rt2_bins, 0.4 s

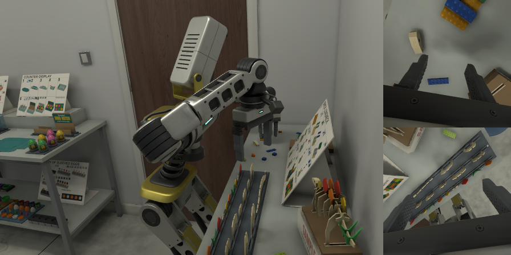R 340 -259 298, 0 0 -100, -41 -91 0, 110. L 251 428 55, 0 1 -100, 91 42 1, 61. Base. Camera 514 -1011 651, -40 85 -34, 92 39 -10

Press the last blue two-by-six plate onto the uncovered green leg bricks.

0 128 128 128 128 128 128 0 145 85 116 127 129 179 113 128 128 128
